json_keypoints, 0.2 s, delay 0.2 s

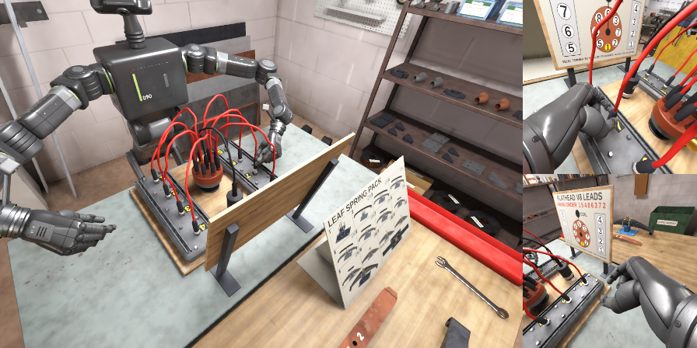R 582 -367 261, -22 66 -72, 94 33 1, 14, tips 15 27 125, 15 68 125, 6 43 74, -10 41 66, -21 39 59. L 514 168 127, -23 -69 -69, -94 34 -2, 2, tips 15 -34 123, 16 -59 124, 7 -45 63, -10 -42 56, -22 -41 51. Base. Camera 1071 -338 764, -52 51 -68, 66 75 5
{"right": {"points": [609.0, -446.3, 347.6, 566.4, -373.1, 260.9, 598.4, -361.8, 261.4], "thumb": [15.2, 26.6, 124.7], "index": [14.9, 67.7, 125.4], "middle": [6.3, 43.4, 73.8], "ring": [-10.0, 40.5, 65.8], "little": [-21.2, 39.4, 59.4]}, "left": {"points": [542.5, 250.0, 209.3, 503.8, 171.4, 126.5, 524.8, 163.9, 126.8], "thumb": [14.7, -34.5, 122.9], "index": [15.8, -58.9, 124.3], "middle": [6.6, -44.7, 63.1], "ring": [-10.4, -42.5, 55.9], "little": [-21.8, -41.4, 50.9]}, "base": [0.0, 0.0, 0.000]}

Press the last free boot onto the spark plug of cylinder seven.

{"right": {"points": [608.4, -446.5, 348.0, 566.1, -373.2, 261.3, 597.7, -362.1, 261.7], "thumb": [15.3, 26.7, 124.7], "index": [14.7, 67.8, 125.3], "middle": [6.2, 43.5, 74.0], "little": [-20.7, 39.4, 59.0]}, "left": {"points": [541.3, 250.8, 196.1, 504.0, 171.9, 113.3, 522.8, 165.1, 113.6], "thumb": [20.3, -65.5, 107.8], "index": [22.1, -28.0, 107.2], "ring": [-10.2, -42.4, 56.0], "little": [-21.3, -41.4, 50.8]}, "base": [0.1, 0.0, 0.000]}
